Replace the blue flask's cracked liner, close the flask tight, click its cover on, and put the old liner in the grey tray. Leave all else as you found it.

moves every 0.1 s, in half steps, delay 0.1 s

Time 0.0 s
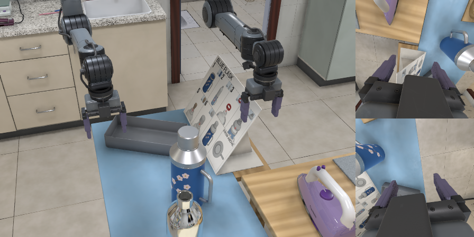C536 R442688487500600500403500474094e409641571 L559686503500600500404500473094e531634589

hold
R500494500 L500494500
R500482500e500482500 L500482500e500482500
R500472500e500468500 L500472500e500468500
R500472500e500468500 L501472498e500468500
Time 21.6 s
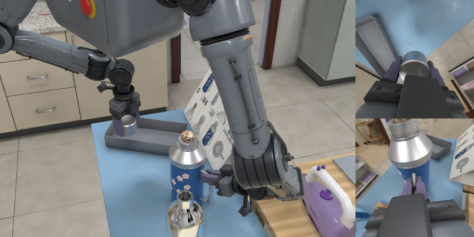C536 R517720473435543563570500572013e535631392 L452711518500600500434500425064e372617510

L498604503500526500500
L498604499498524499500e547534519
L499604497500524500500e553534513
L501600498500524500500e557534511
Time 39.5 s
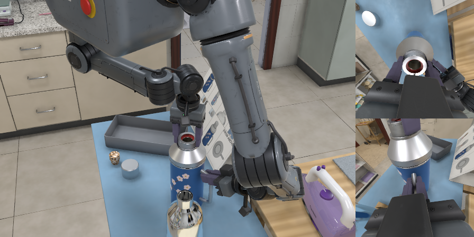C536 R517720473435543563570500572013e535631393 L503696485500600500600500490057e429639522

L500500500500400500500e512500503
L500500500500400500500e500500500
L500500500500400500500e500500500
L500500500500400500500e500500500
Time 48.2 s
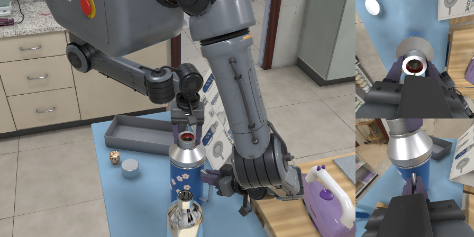C536 R517720473435543563570500572013e535631393 L503695485500600500599500513057e429639522

R500500500 L500494500500396500500
L500494500500404500500e510498507
L502496501498440499500
hold
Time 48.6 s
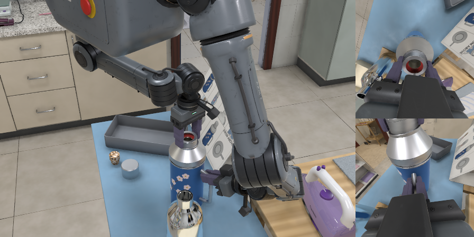C536 R517720473435543563570500572013e535631393 L503695485500600500572500569057e432639523

L500500500500498500500
hold
hold
L500484500500502500500
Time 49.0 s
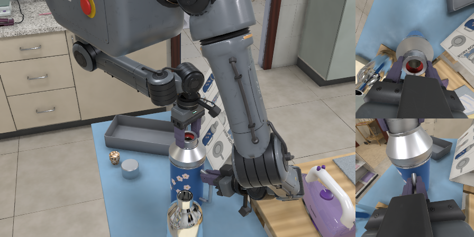C536 R517720473435543563570500572013e535631393 L503695485500600500570500571057e431638523

L500470500500506500500
L501466503500512500500
L498468499500516500500
L500468500500516500500
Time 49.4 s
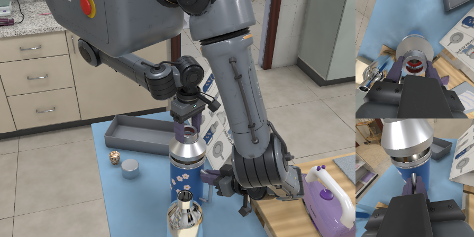C536 R517720473435543563570500572013e535631393 L503688485500600500576500566057e435637531

L500468500500516500500
L499466502500518500500
L497464505499520502500
L492458516500526500500
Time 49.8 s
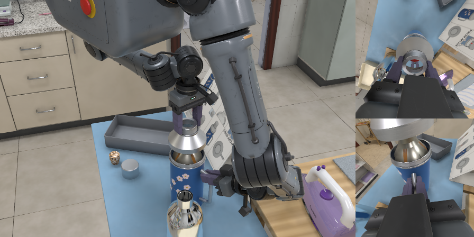C536 R517720473435543563570500572013e535631393 L502681486500600500583500556057e437636535

L484456528500532500500
L475468541500534500500
L469482551500536500500
L465494556502536501500
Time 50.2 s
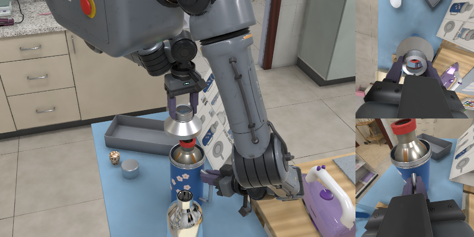C536 R517720473435543563570500572013e535631393 L498674493501600500594499534057e435633543

L465502556502536501500
L465512556500536500500e441490516
L467522555500536500500
L471532548500536500500
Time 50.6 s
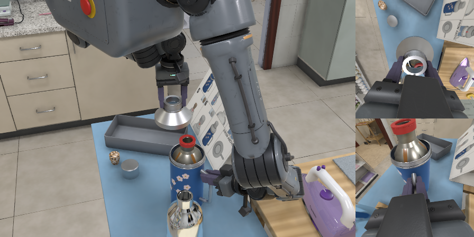C536 R517720473435543563570500572013e535631393 L491675505500600500600500507057e422631548

L474540543500536500500
L478548538502536501500
L482556531503536499500
L487560523501536498500
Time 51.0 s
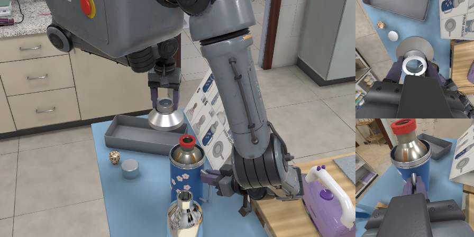C536 R517720473435543563570500572013e535631392 L485684514500600500598500480057e409631542

L491564518500536500500
L493566514502536501500
L493566510503536499500
L497566505501536498500
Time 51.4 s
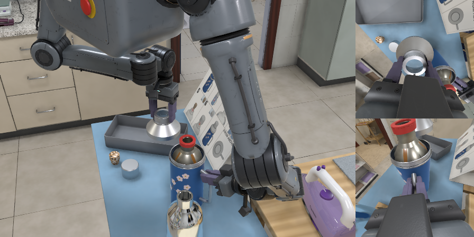C536 R517720473435543563570500572013e535631392 L483699518500600500589500454057e402635519

L499568502500536500500
L499568502503538499500
L502566501501538498500
L504566498501536498500
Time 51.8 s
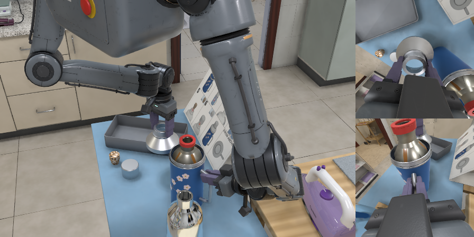C536 R517720473435543563570500572013e535631392 L482714519499600500572501431057e405634493

L504564498501536498500
L501564498498536499500
L503564499498536499500
L503564499501536498500
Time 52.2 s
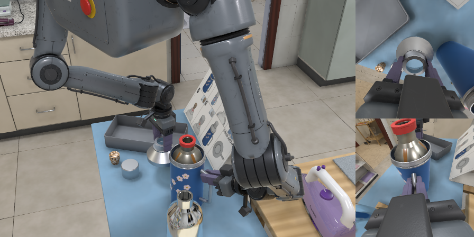C536 R517720473435543563570500572013e535631393 L482729519499600500551500414057e409633487

L503560499501534498500
L500548500500526500500
L500534500498518499500
L500516500498510499500
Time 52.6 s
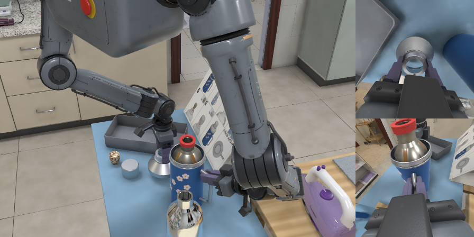C536 R517720473435543563570500572013e535631392 L482741519500600500530500404057e413635491

L502504501
hold
hold
L500512500
L500524500
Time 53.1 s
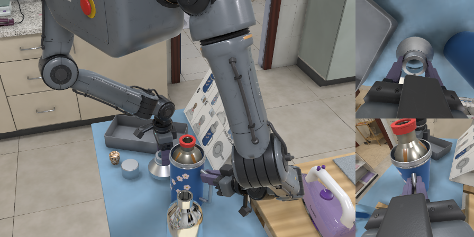C536 R517720473435543563570500572013e535631393 L482743519500600500527500404057e414636492

L500522500
L500516500500500500515
hold
L500502500
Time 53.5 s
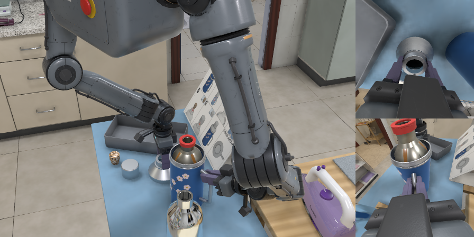C536 R517720473435543563570500572013e535631393 L482747519500600500527499404057e416636492

hold
hold
hold
hold
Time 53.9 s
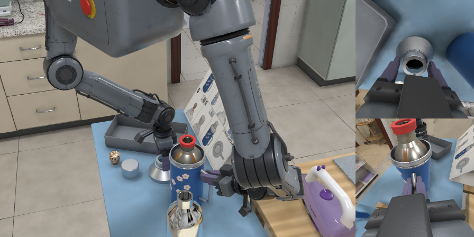C536 R517720473435543563570500572013e535631392 L482747519500600500527500404072e417636493

hold
L499476502500506500500
L499450502500514500500
L499424502502524501500
L500406500500532500496
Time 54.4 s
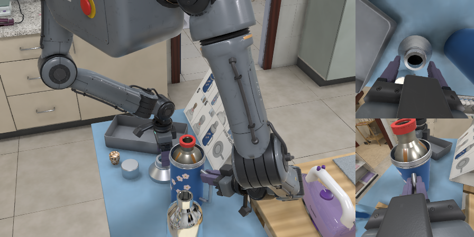C536 R517720473435543563570500572013e535631393 L482737519500600500517500401072e410635494

L500396500500534500500
L501394498500536500500
L504394493499536502500
L507396486499536502500
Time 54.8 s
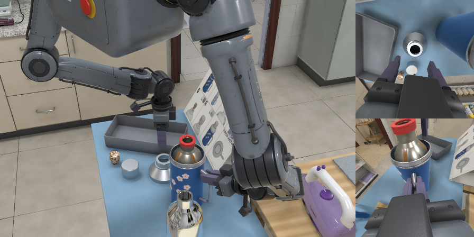C536 R517720473435543563570500572013e535631392 L482717519500600500493500400069e400633499

L515398477500536500500
L522404467500536500500
L533416450499536502500
L538432434499536502500
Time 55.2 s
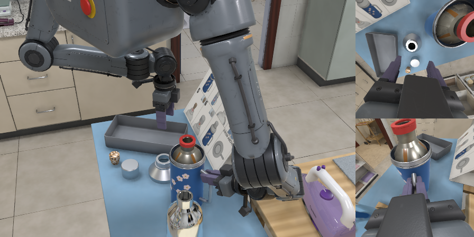C536 R517720473435543563570500572013e535631393 L487693511500600500464500407068e397633516

L547454421499536502500
L552476414499534502500
L552496417500532500500
L546510427498530499500
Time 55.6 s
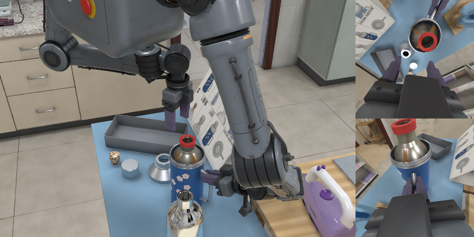C536 R517720473435543563570500572013e535631393 L498687493500600501441501419068e412637520

L531526449498524499500
L517538470500518500500
L507538490500510500500
L502530497
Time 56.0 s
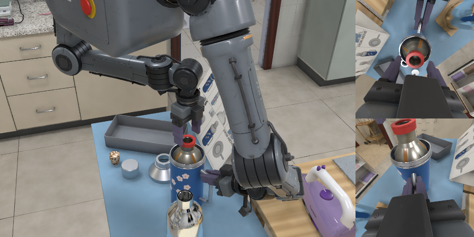C536 R517720473435543563570500572013e535631393 L503693486500600501430500428068e418638517

L500518500
hold
hold
L500500500500500500466
hold
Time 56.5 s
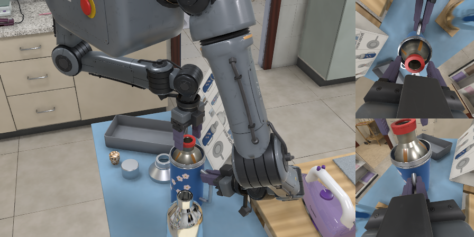C536 R517720473435543563570500572013e535631393 L503696485500600500430500429068e418639516

hold
hold
hold
hold
hold
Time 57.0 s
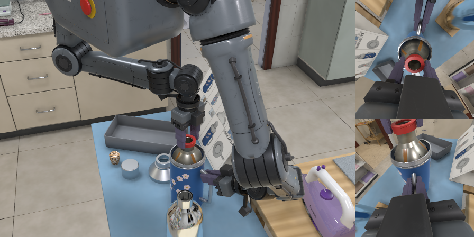C536 R517720473435543563570500572013e535631393 L503696485500600500430500429049e418639516

hold
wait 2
L497478501500502500500
L493456503500504500500
L477460506500506500500
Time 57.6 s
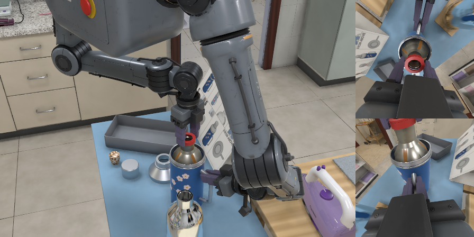C536 R517720473435543563570500572013e535631393 L502693486500600500429500429049e418639517

L455472511499508502500
L427486517499512502500e434484531
L408500523500516500500e417472543
L401520526500516500500
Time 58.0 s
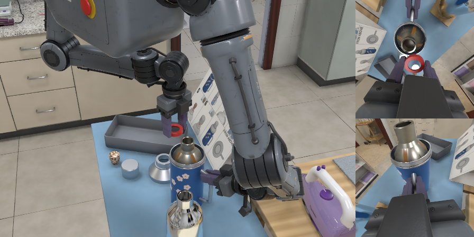C536 R517720473435543563570500572013e535631392 L488688489500600500423500436049e404635523

L408540523500516500500
L423564519500516500500
L439582517500516500500
L455594511500516500500
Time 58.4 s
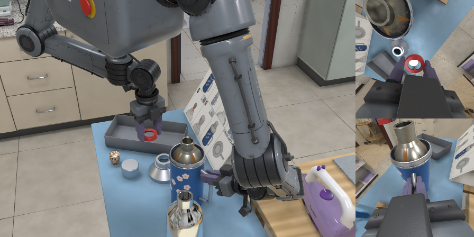C536 R517720473435543563570500572013e535631393 L472699493500600500417500445049e391628528

L470602506500516500500
L485604505500516500500
L494604501500516500500
L497606501500518500500
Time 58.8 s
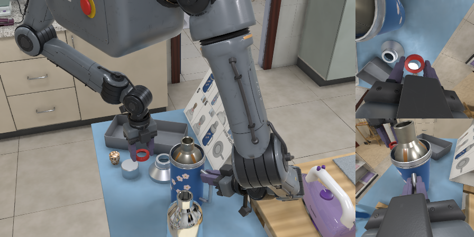C536 R517720473435543563570500572013e535631393 L466721495500600500410500456049e390628528

L500606500500518500500
L500602500500516500500
L500598500498514499500
L500578500498512499500
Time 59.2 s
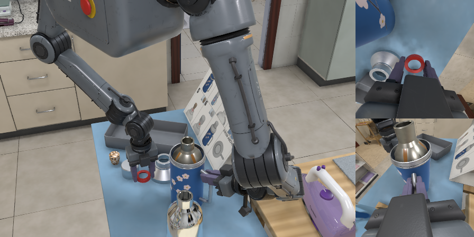C536 R517720473435543563570500572013e535631393 L466745495499600500405499468049e400633526

L499554502501508498500
L499526502
L499508502500502500500
hold
